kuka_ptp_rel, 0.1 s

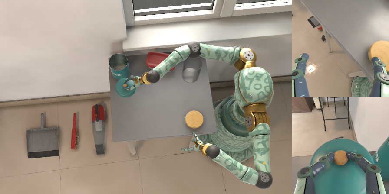R joints 112 18 -105 56 57 -44 150, 697 -105 181, 86 -2 -51, -2 -100 0, 14, tips 0 -12 96, 0 12 96. L joints 27 90 -16 131 90 -42 90, 399 210 117, 56 -50 -66, -66 -75 1, 83, tips 0 50 96, 0 -49 97. Torso joints 211. Camera 588 570 1839, 0 -34 -94, -100 8 -3

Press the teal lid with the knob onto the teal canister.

R: PTP_REL {A1 0.28, A2 2.62, A3 0.46, A4 0.33, A5 1.05, A6 0.26, A7 -2.24}
R: GRIP(0.0)
L: PTP_REL {A1 -0.01, A2 -0.05, A3 -0.02, A4 -0.02, A5 -0.03, A6 -0.02, A7 -0.01}
